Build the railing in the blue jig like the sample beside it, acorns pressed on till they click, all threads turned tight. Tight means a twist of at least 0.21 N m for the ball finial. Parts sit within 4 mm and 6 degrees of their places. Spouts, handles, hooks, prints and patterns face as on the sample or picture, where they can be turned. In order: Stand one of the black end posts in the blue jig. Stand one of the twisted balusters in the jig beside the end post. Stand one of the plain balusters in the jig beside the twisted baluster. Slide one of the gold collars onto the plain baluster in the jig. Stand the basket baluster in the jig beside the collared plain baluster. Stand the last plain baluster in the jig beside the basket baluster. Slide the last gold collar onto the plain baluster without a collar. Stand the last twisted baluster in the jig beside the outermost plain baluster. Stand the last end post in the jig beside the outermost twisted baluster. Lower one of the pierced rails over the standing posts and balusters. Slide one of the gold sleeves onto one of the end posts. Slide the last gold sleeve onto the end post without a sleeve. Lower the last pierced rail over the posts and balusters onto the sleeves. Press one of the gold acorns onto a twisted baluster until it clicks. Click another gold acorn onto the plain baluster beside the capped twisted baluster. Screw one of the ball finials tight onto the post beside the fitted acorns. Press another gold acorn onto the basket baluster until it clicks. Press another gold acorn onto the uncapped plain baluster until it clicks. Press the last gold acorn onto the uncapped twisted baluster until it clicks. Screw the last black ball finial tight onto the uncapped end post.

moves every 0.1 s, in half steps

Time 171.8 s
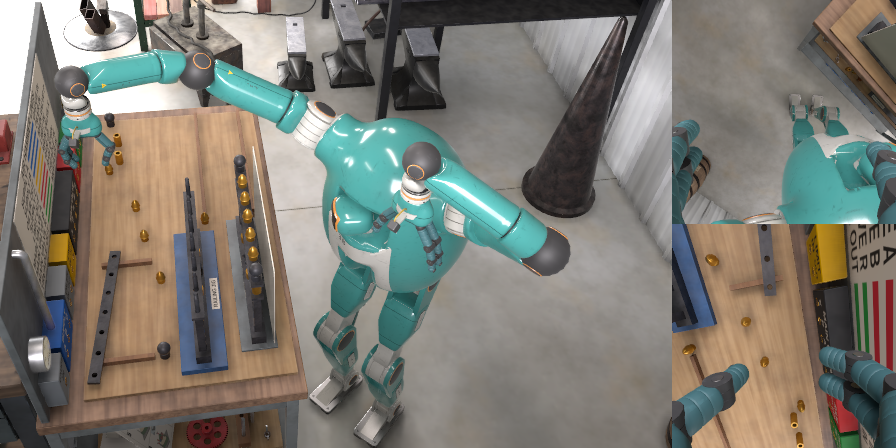C547 R372822598499600499400499497055t500463645i512535646m488535646e438778633 L557793510500600500423500564126t500575645i512426647m488426647e619769488

R454528575502512502500
R472544580502514502500
R487556587500516500500
R497560588500516500500
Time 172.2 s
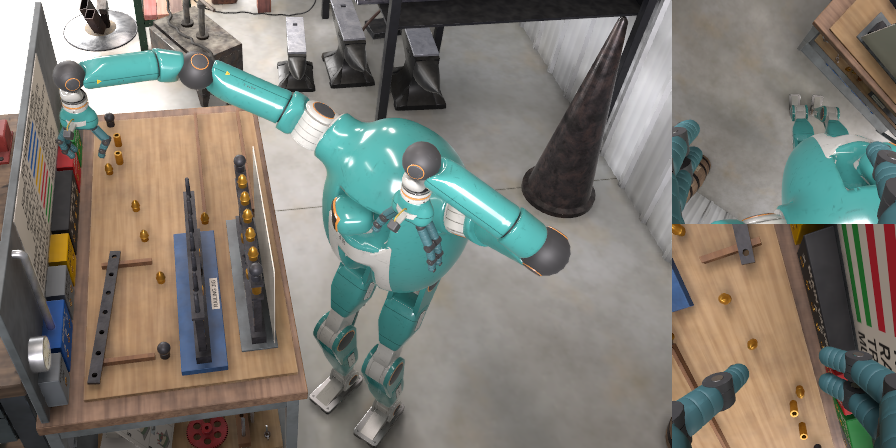C547 R367830613499600499400499506055t500463645i512535646m488535646e436784640 L557793511500600500423500564126t500575645i512426647m488426647e619769488

R499562588500516500500
R499562588500516500500
R501562588500518500500
R501564588500518500500
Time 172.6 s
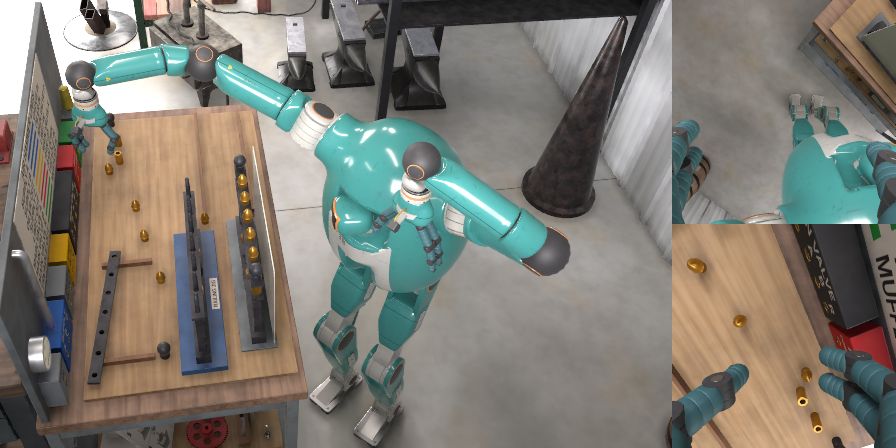C547 R367846635499600499402500521055t500463645i512535646m488535646e438789655 L557793511500600500423500564126t500575645i512426647m488426647e619769488

R501564588502516500500
R501562588502516500500
R499562588500518500500
R499562588500518500500
